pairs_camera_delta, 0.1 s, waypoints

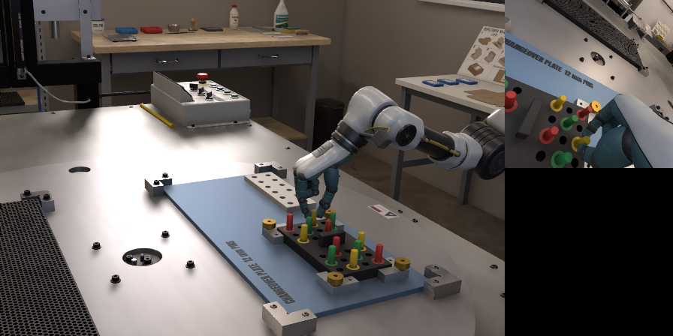R 116 84 1206, -4 94 33, -98 3 -20, 1, tips 15 35 124, 16 57 125, 6 45 63, -10 42 56, -22 42 51. Base. Camera 533, 4 -94 -33

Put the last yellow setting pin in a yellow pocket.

position x=+0 y=+0 z=+0 rotation rx=+0.0 ry=+0.1 rz=-0.1 grip=+8 thumb thumb_x=+0 thumb_y=-6 thumb_z=+0 index index_x=+0 index_y=+6 index_z=+0 middle middle_x=+0 middle_y=+0 middle_z=+0 ring ring_x=+0 ring_y=+0 ring_z=+0 little little_x=+0 little_y=+0 little_z=+0 | base forward=+0 left=+0 turn_left=+0.0
